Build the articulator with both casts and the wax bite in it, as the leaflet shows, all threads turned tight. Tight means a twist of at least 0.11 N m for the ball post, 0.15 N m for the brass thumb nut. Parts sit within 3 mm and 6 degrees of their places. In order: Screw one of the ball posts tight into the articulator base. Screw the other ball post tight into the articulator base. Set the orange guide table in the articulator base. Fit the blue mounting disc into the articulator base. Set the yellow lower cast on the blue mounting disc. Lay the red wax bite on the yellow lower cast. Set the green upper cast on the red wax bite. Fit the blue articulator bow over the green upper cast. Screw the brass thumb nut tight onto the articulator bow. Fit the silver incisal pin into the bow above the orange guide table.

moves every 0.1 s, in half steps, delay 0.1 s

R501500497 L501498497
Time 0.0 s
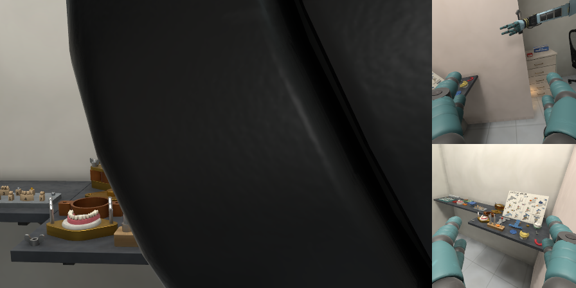C510 R525503386465507593593492535112t519434631i519566631m481566631r481434631e506490269 L390516396600510500498525403112t519566631i519434631m481434631r481566631e335484324

B502501499
B506503495
B512506490
L500502504 B519508485
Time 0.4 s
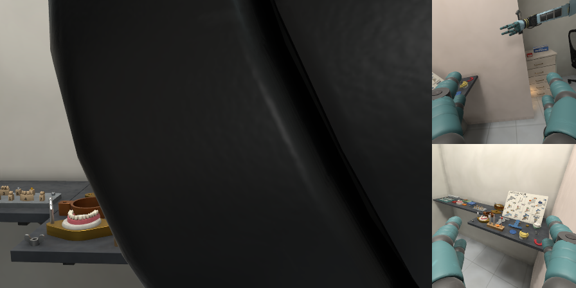C510 R525503386466507594593492535112t519434631i519566631m481566631r481434631e505490269 L390515397599510499497526403112t519566631i519434631m481434631r481566631e334484325

B525511480
B531514475
B537517470
B543518466
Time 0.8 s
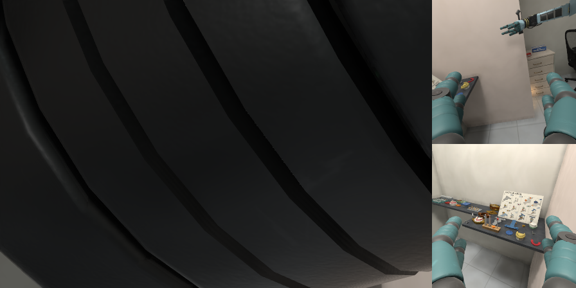C510 R524503392472507596595492529112t519434631i519566631m481566631r481434631e498490276 L390516411599510493491525404112t519566631i519434631m481434631r481566631e331484341

B548520462
L501500502 B552522458
B556524455
B560525452
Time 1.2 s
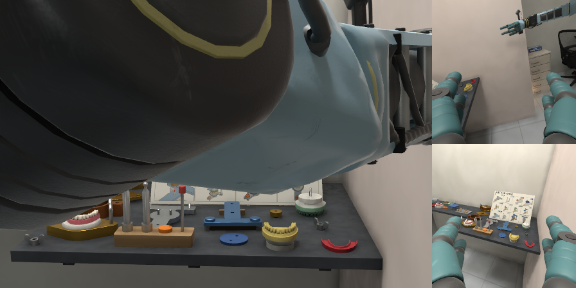C510 R524503402483507598598492518112t519434631i519566631m481566631r481434631e486490289 L393516437598510482480526405112t519566631i519434631m481434631r481566631e326484372

B563526450
B566527448
B568528447
B569528445
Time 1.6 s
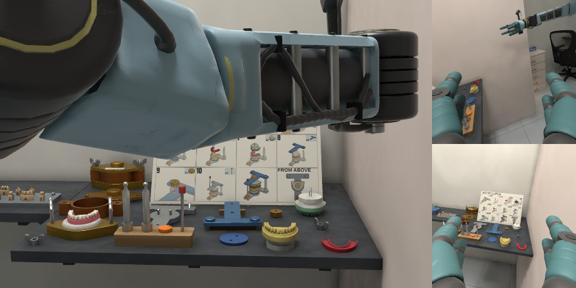C510 R525503416497507600600492503112t519434631i519566631m481566631r481434631e472490308 L400516469594510468467525409112t519566631i519434631m481434631r481566631e325484413

B569528444
B569529444
B569529445
B568528446
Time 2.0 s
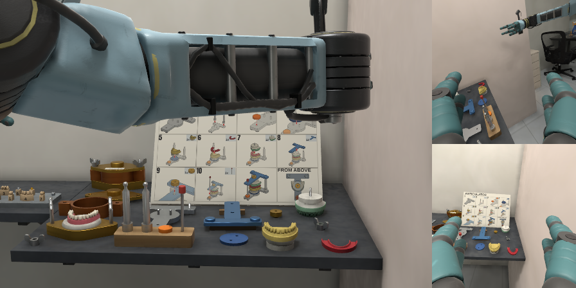C510 R530503432515507599599492486112t519434631i519566631m481566631r481434631e456490339 L417516506587510452451525417112t519566631i519434631m481434631r481566631e334484470

B567527448
B564526450
B561525452
R503500495 B557524454
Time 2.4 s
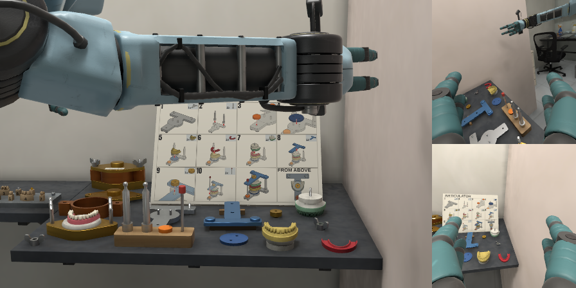C510 R535503443528508596596492473112t519434631i519566631m481566631r481434631e451490357 L432516532580510441440525424112t519566631i519434631m481434631r481566631e344484501

B553523457
B548521461
B543519465
B538516470
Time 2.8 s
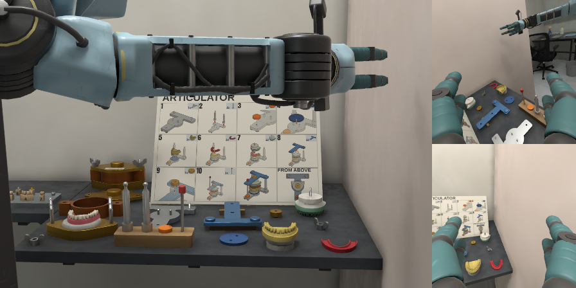C510 R541503453539507592592492462112t519434631i519566631m481566631r481434631e447490378 L449516552572510432432525431112t519566631i519434631m481434631r481566631e359484534

B533514474
B527512479
B520509483
B514506489
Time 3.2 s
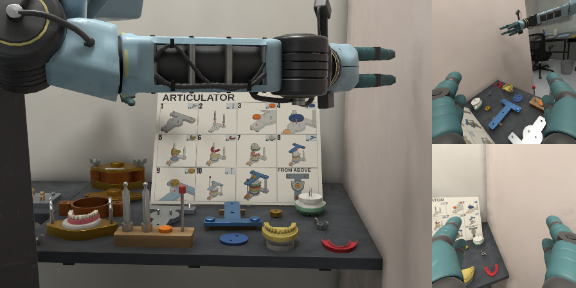C510 R545503458545508589589492455112t519434631i519566631m481566631r481434631e446490391 L461516564567510427427525437112t519566631i519434631m481434631r481566631e370484554

B507504494
hold
hold
hold
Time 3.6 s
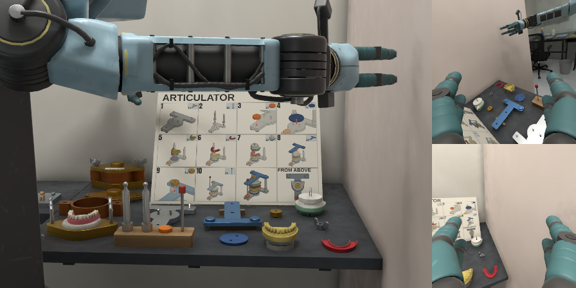C510 R546503459547507588588492454112t519434631i519566631m481566631r481434631e445490395 L463516566566510426426525438112t519566631i519434631m481434631r481566631e373484559

hold
hold
hold
hold
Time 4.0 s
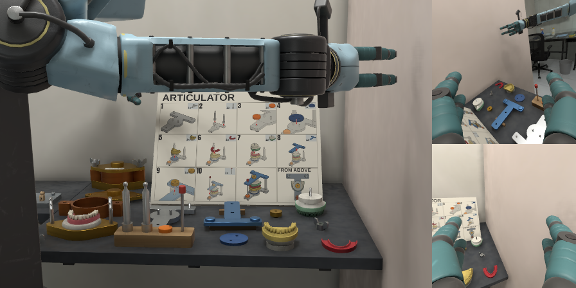C510 R546503458547507588588492454112t519434631i519566631m481566631r481434631e446490395 L463516566566510426426525438112t519566631i519434631m481434631r481566631e373484559

hold
hold
R499504496 L499502497
R501514498e500514500 L501514498e500514500
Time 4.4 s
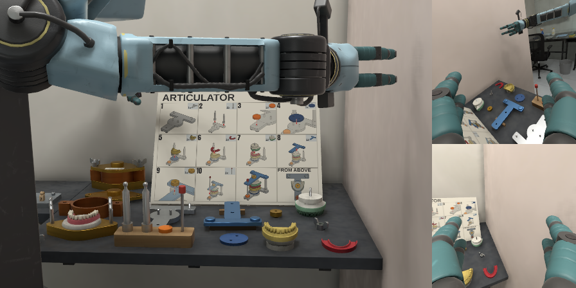C510 R546503458547507588588492454112t519434631i519566631m481566631r481434631e446490395 L463516566566510426426525438112t519566631i519434631m481434631r481566631e373484559

R501530498e500532500 L501530498e500532500
R501548498e500548500 L501548498e500548500
R499562497e499556502 L501562498e503558499
R499566497e501558504 L499564497e504560499
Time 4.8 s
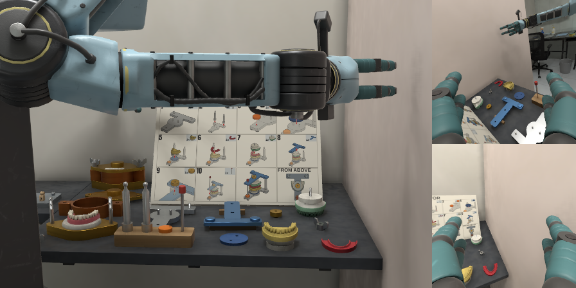C510 R546508458547507588588492454112t519434631i519566631m481566631r481434631e446494395 L463521566566510426426525438112t519566631i519434631m481434631r481566631e374488559

R499560497e499556502 L499560497e503558499
R501556498e499556502 L499556497e500556500
R501556498e500556500 L501554498e500556500
R501554498e500556500 L501554498e500556500
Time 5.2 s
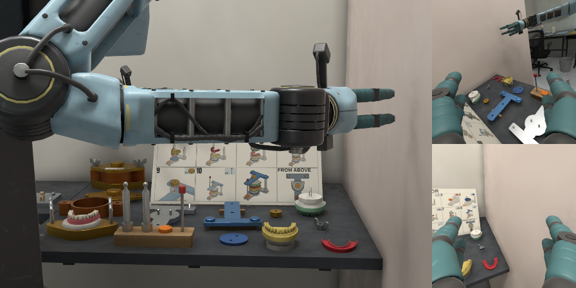C510 R546519458547507588588492454112t519434631i519566631m481566631r481434631e446504395 L463532566566510426426525438112t519566631i519434631m481434631r481566631e374498559

R501554498e501554498 L501552498e500554500
R499550497e501552498 L501550498e499552502
R499544497e499550496 L499542497e495550503
R499530497e499538496 L499528497e493538502
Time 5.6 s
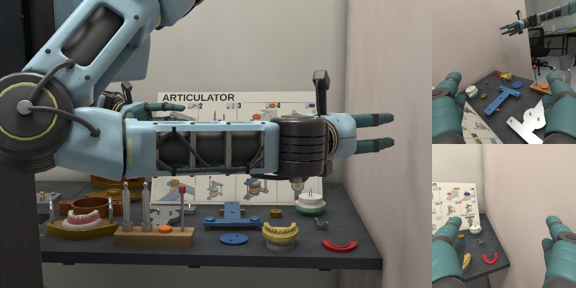C510 R546528458547507588588492454112t519434631i519566631m481566631r481434631e446513395 L464541566566510426426525438112t519566631i519434631m481434631r481566631e374507559

hold
hold
hold
hold
R501500498 E510508
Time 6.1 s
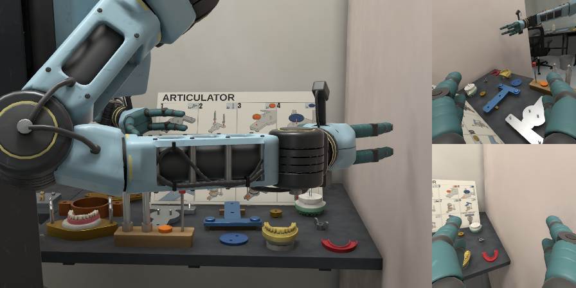C510 R546530458547507588588492454112t519434631i519566631m481566631r481434631e446517394 L463543566566510426426525438112t519566631i519434631m481434631r481566631e373511559

E534528
E562552
E579567
E575563
